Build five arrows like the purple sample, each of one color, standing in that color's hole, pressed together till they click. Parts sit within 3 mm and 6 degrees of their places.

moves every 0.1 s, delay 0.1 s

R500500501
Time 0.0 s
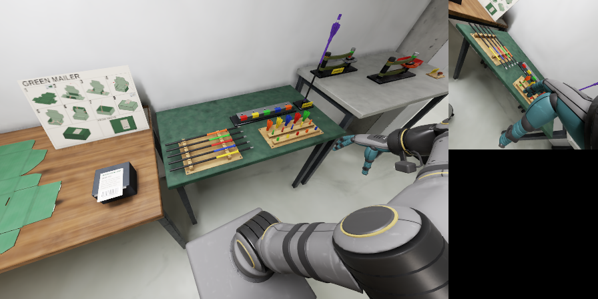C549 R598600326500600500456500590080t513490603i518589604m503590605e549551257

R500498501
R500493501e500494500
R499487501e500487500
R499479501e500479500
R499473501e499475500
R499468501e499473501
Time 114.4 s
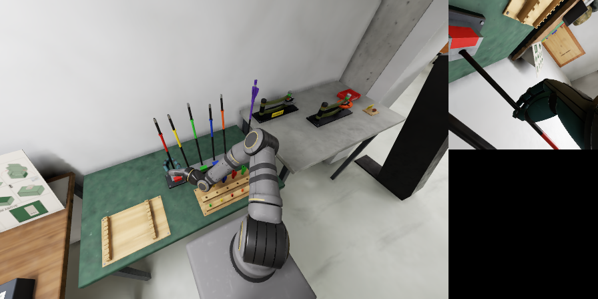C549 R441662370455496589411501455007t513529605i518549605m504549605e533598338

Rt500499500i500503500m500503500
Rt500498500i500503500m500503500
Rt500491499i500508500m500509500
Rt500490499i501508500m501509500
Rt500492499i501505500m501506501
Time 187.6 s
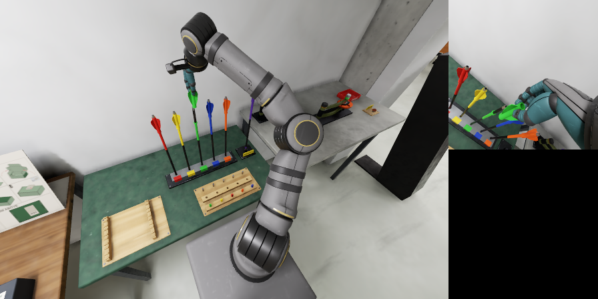C549 R476577382500600499461501592005t513530604i520549605m506547605e546569322

hold
hold
hold
hold
hold
hold
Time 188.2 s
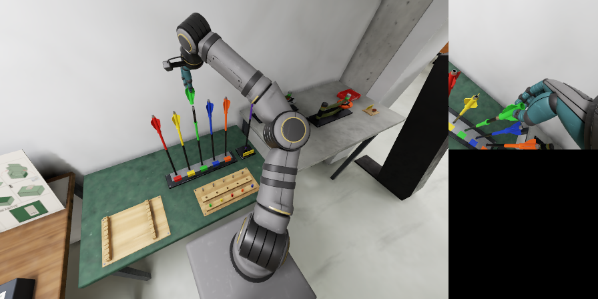C549 R474578387500600500461500592005t513530604i520549605m506547605e541570324

R501503500502495501500
R502506501505491502500
R503508501506487502500
R503509501507486502500
R502510500
R501512500502494501500i498492497
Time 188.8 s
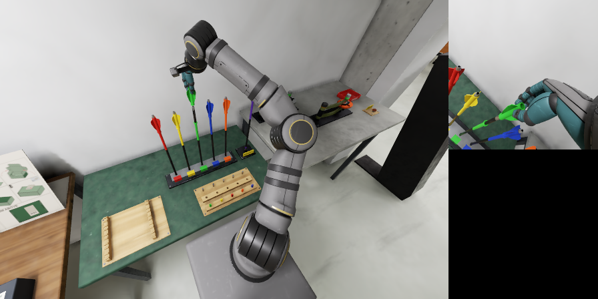C549 R474580387498600506451494587005t513530604i520549605m506547605e547573324

R500514500t501512497m499494498
R500518501
R499525501e510511503
R500532501e512514504
R499537501
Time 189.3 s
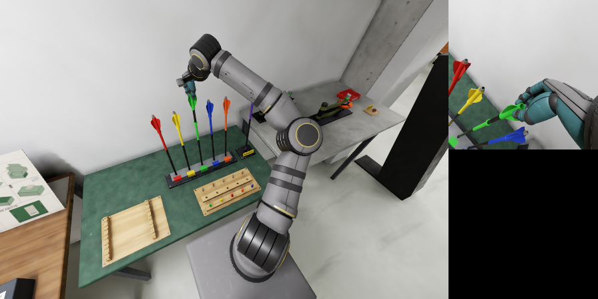C549 R474586387497600508446492584005t513529605i520549605m505546605e551576324

R500537501
R500532501
R500524500
R500514500
hold
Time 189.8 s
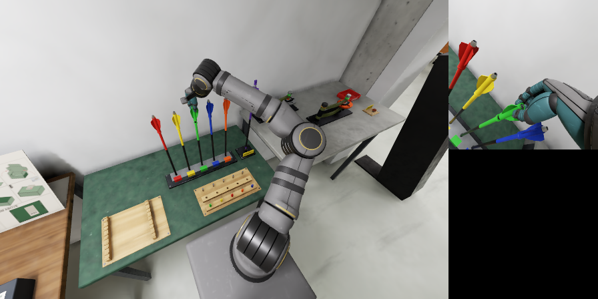C549 R474600388496600507446492584005t513530605i520549605m505546605e556581325

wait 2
Rt501509497i499494498m500496498
Rt500503499i500498499m500499499
Rt500499500i500501500m500501500
Rt500499500i500501500m500501500
Rt500498500i500502500m500502500
Rt500498500i500502500m500502500
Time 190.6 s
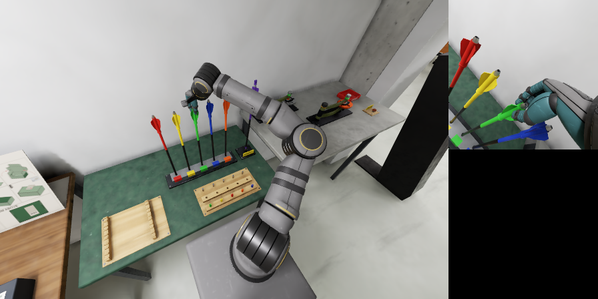C549 R474602388496600507446492584009t513528605i520551606m505548606e556581325

Rt500495500i500506500m500508500
Rt500492500i500509500m500511500
Ri500507500
hold
hold
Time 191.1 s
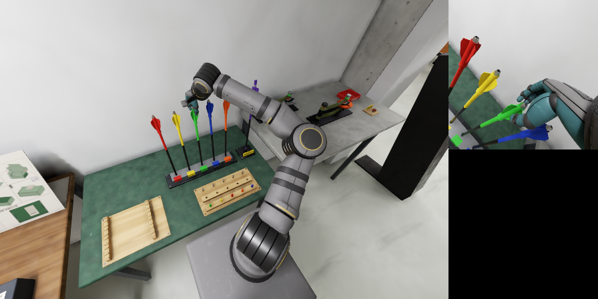C549 R474602388496600507446492584026t513520605i520559605m505559606e556581325

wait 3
R500499500
R500494500
R500486500
R502470496499502499500e492490498
R506459489498504499500e491485495
R514464472496505499500e504484487
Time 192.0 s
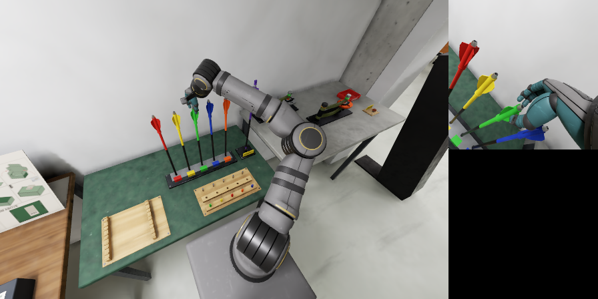C549 R474600387496600507446492584028t513519605i520560605m505560606e555580325

R522478456495506498500e520488479
R528492444495506498500e531493474
R529498443495506498500e533497473
R521500458e524499480
R512501477e513500489
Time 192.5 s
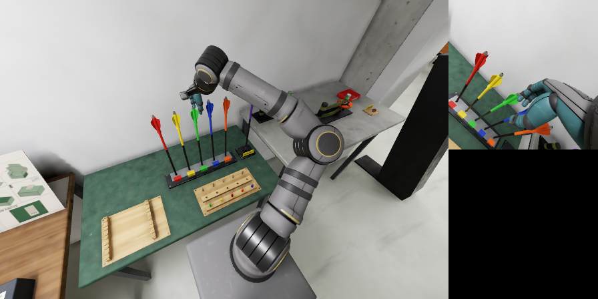C549 R483589371499600502453498588028t513519605i520560605m505560606e562576317

R504501492
hold
hold
B499500500
B491500501
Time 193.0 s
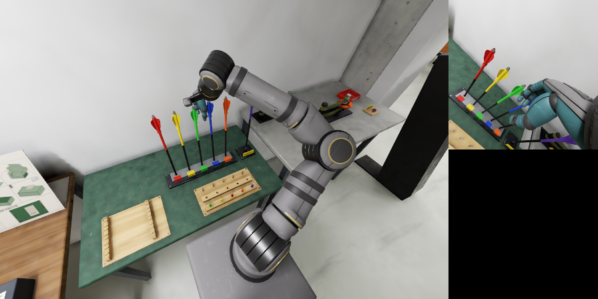C549 R486589365500600500455500589028t513519605i520560605m505560606e565576314

B478499503
B468499504
B470499504
B483499502
hold
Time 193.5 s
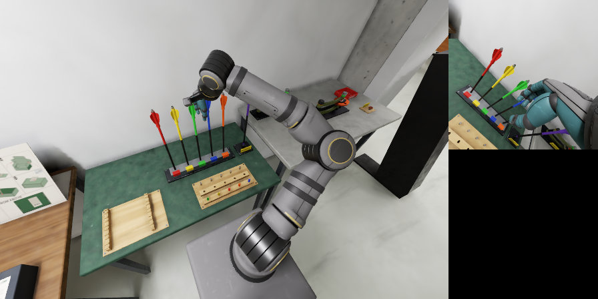C549 R486589365500600500455500589028t513519605i520560605m505560606e566576313

hold
hold
hold
hold
hold
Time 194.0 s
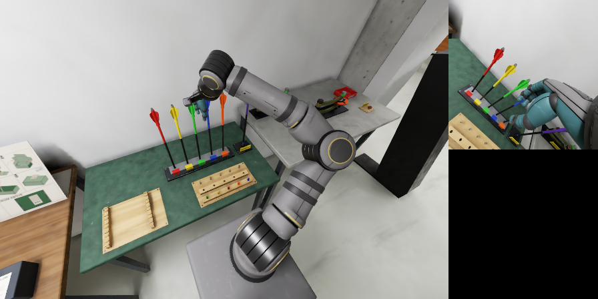C549 R486589365500600500455500589028t513519605i520560605m505560606e566576314

hold
Ri500501500
Rt500494501i499508502m500494497
Rt499484501i496518501m499481483
Rt500476499i495524499m500479469
Rt500476498i495521497m501485464
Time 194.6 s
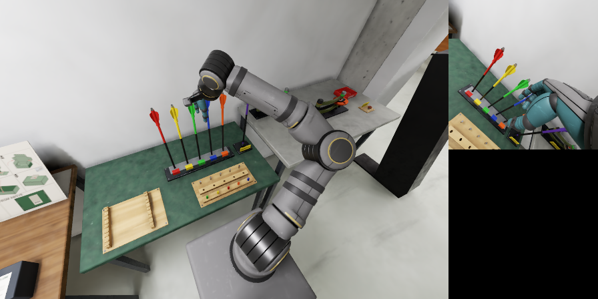C549 R486589365500600500455500589037t513509606i518572607m503546595e565576314

Ri495512497m501495475
Ri497505498m500498490
Rm500500495
hold
R501510503t500509501i500495501
R503530510t500515501i500490501
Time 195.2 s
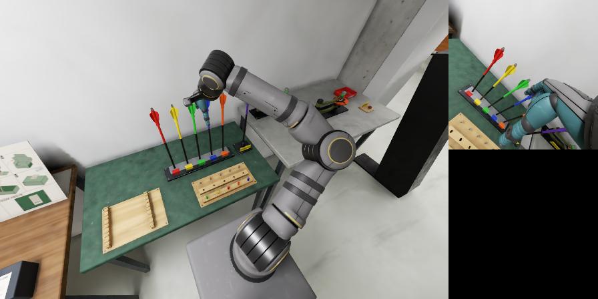C549 R486589365500600500455500589060t513490603i513588604m505537564e565576314

R505551516t500515501i500488501
R507564520t500511500e515525504
R508569519t500512500i500492499e515527504
R508570518t500513500i500491500e513527504
R508570515t500512500i500490500e512525502
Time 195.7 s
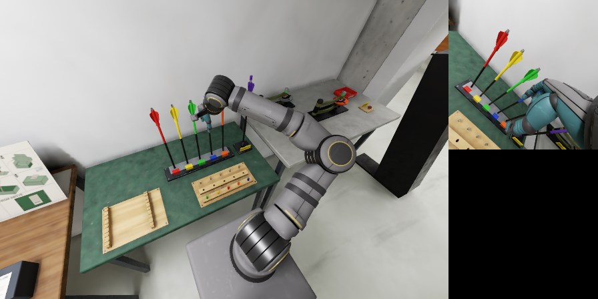C549 R487605370500600500455500589036t513506605i513574606m505537562e570583316

R508570513t500509500i500489500e511525502
R508571509t500508500i500488500e510524501
R509571507500501500500t500502499i500494499m500500499e509524501
R510571503m500499500e509525500
R510571500t500499500i500498500e508525500
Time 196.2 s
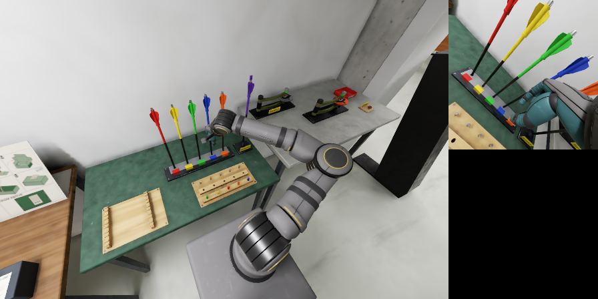C549 R491634375500600500455500589013t513522605i513558606m505537562e574593316

R511571496t500504499i500495499m500500499e508527499
R513570492m500500498e508528497
R516568486t500502500i500499500m500500501e511528492
R521564479i500499500m500500501e514530485
R526557470t500498501i500501501
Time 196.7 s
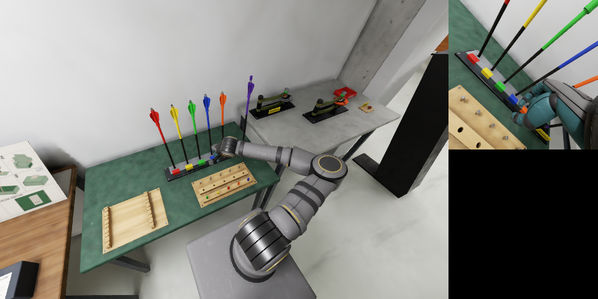C549 R496667374500600500456500590007t513525603i513553605m505536561e578604315

R530548460t500501500i500499500
R530543457t500503499i500497499m500500498
R527546460t500501500i500501500m500500501
R519546470m500500501
R511539483500500499500
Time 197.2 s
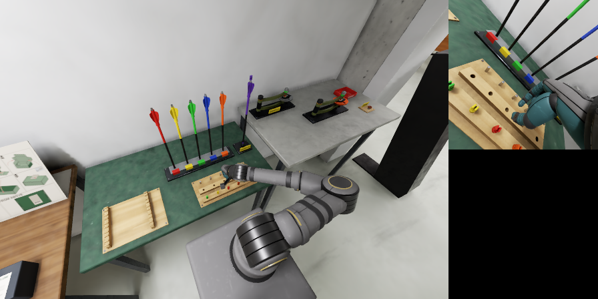C549 R507687359499600500456500590006t513525604i513552605m505536561e587613303

R504526493
R501513499
hold
hold
hold
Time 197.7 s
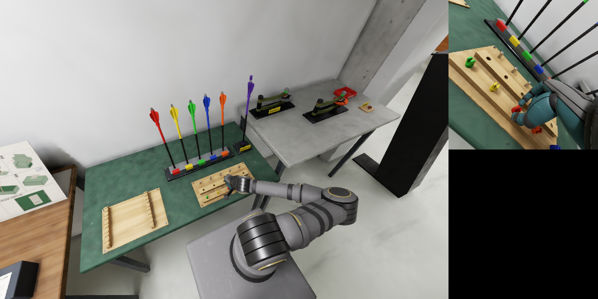C549 R510698355500600500456500590008t513524604i513555605m505536562e588620299

Rt500501500i500499500
Rt500504500i500496500
hold
Rt500504500i500496500
Rt500504500i500495500
hold
Rt499503500i500495500
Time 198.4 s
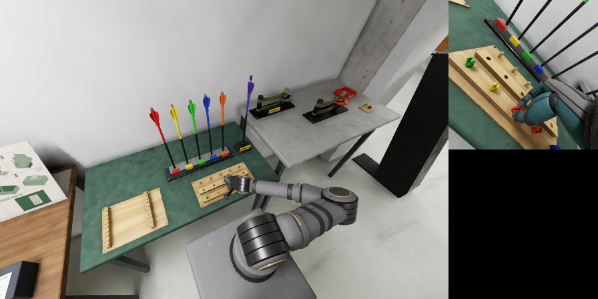C549 R510698355500600500456500590001t513529604i513550605m505536562e588620299

Rt499500500i500498500
Rt500503499i501496499m500500498
R500496500m500500497
R500491500t501506498i501495498
R500481500m500500497
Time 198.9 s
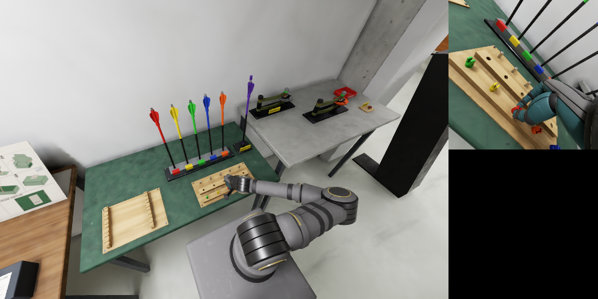C549 R510698355500600500456500590000t513530604i514547606m505536561e588620299

R499473501t501505499
R494461506
R486452512
R474452522
R462458530e478488540
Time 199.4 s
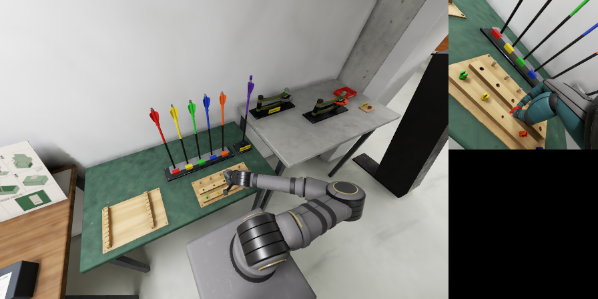C549 R509688356500600500456500590000t513530604i514547605m505536558e588611300

R455461533
R453459531
R456452524
R459446517
R464441509e474478522
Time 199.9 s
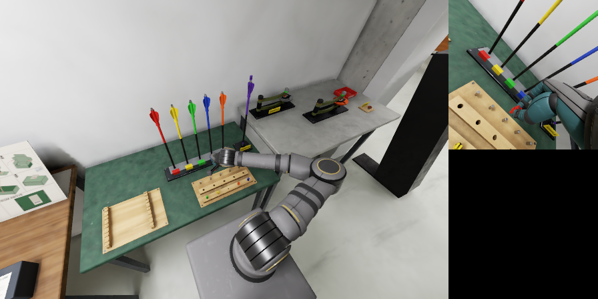C549 R492669368501600500456500590000t513530604i514547605m505536558e577605317

R467438503e477478517
R470437499e479477513
R471436496e478475511
R471436494e476474510
R470437492e473474510
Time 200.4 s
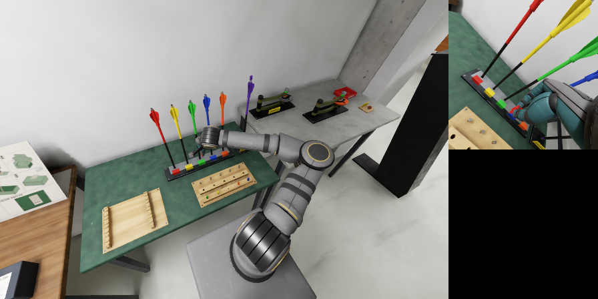C549 R479644369500600500456500590000t513530604i514547605m505536558e567596324

R469437492e471474509
R468438491e468473508
R468438490e466473506
R467439488e464473504
R467439488e462473501
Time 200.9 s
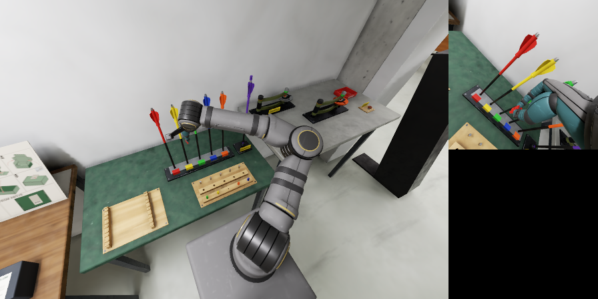C549 R466618366501600500456500590000t513530604i514547605m505536558e555585327

R466440488e459473499
R464441493e455474497
R462444499e450476496
R460456516e446484497
R460470533500501501500e442494499
